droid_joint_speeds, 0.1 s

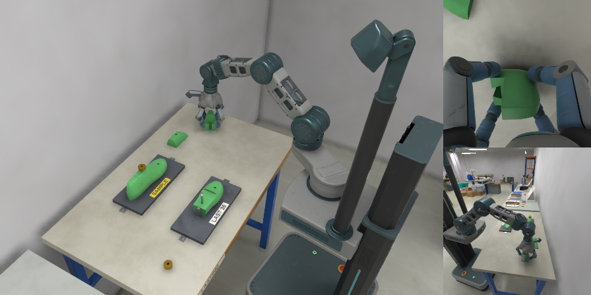R joints 29 -28 46 73 0 61 97, 685 -89 40, 0 0 -100, -15 -99 0, 62, tips 0 -46 156, 35 0 157, 0 35 157, -47 0 157. Torso joints 539. Base. Camera -226 1066 1149, 45 -61 -66, -80 -61 2

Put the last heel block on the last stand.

[0.00, -0.16, -0.34, 0.21, 0.00, 0.14, -0.23, 0.71, 0.000, 0.000, 0.000, 0.000, 0.000, 0.000, 0.000, 0.000, 0.000, 0.000, 0.000, 0.000, 0.000, 0.000, 0.000, 0.00]
